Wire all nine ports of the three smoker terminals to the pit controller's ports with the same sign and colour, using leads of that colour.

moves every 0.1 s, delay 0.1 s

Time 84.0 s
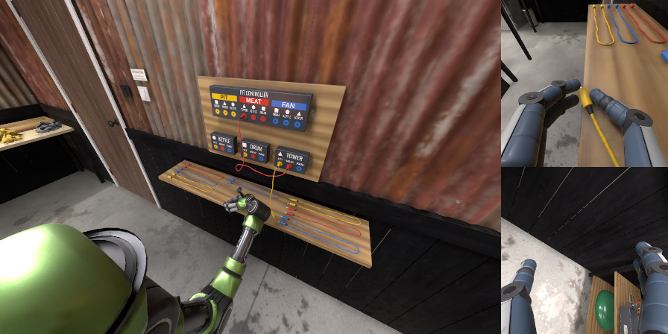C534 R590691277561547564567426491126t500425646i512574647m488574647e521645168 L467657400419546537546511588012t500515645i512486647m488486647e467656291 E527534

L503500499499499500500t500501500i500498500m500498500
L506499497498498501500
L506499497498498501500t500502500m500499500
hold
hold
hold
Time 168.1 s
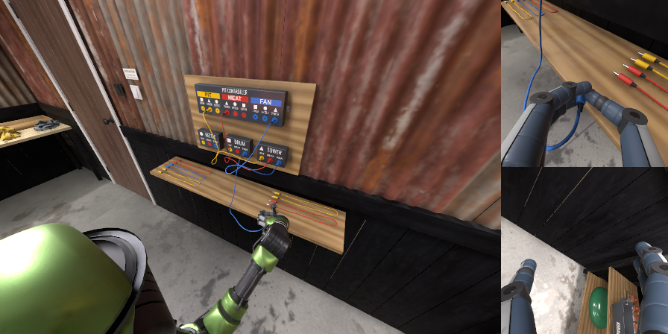C534 R590691277561547564567426491126t500425646i512574647m488574647e520644168 L509649376466550580593508535000t500508644i512500643m488487647e459661271 E527534

L457494496495518486500
L458493497495519485500
L461485499495519486500
L464474501497519486500t500492497m500516493
L471457505498519487500
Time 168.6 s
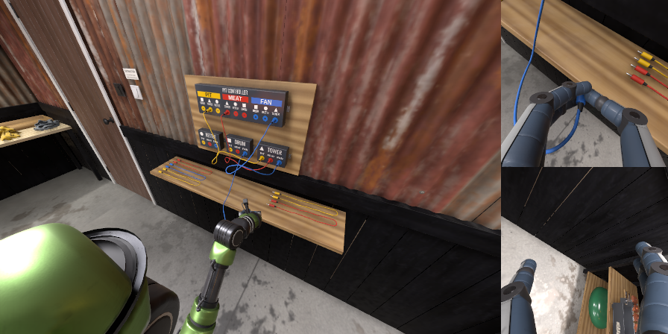C534 R590691277561547564567426491126t500425646i512574647m488574647e521644168 L491644375503560580599487506000t500508644i512500643m488487647e452661262 E527534

L476445507500519489500
L483435510501517491500t500488495i500505498m500518492
L489433511502515493500t500485493i500507497m500520491
L493431511502513494500t500483491i500509495m500522489
L495431511502512495500t500489495i500504498m500518492
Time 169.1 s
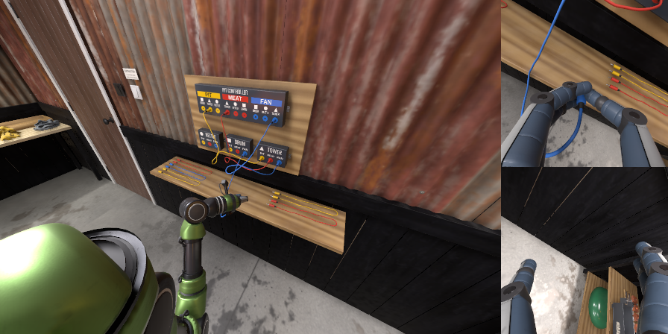C534 R590691277561547564566426491126t500425646i512574647m488574647e521644168 L483623378530558576595473483000t500508644i512501643m488488647e452659281 E527534

L495430511502512495500t500493497i500501499m500516493
L495431511502512495500
L495430511502512494500t500492497
L495430512503512494500t500489495m500512496
L495431512503512494500
